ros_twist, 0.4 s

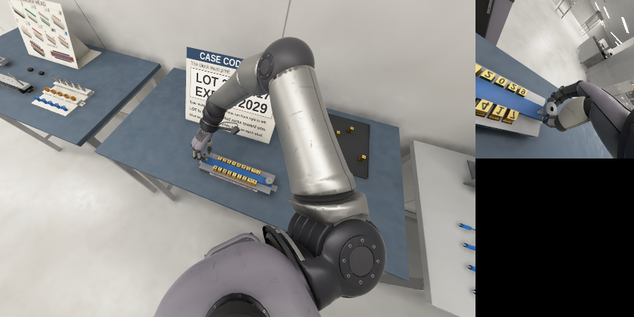R 469 -50 78, 0 0 -100, -37 93 0, 21, tips 12 22 104, 20 55 105, 5 57 105, -8 36 47. Base. Head -24 61. Camera 112 -28 645, 45 -20 -87, -41 -91 0

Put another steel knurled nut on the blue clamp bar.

twist: {linear: {x: -0.003, y: 0.000, z: -0.021}, angular: {x: 0.00, y: 0.00, z: 0.00}}
gripper: {position: 0.007}
thumb: {thumb_x: 0.000, thumb_y: 0.000, thumb_z: 0.000}
index: {index_x: 0.000, index_y: 0.000, index_z: 0.000}
middle: {middle_x: 0.000, middle_y: 0.000, middle_z: 0.000}
ring: {ring_x: 0.000, ring_y: 0.000, ring_z: 0.000}
cmd_vel: {linear: {x: 0.000, y: 0.000}, angular: {z: 0.000}}
head: {pan: 0.00, tilt: 0.00}
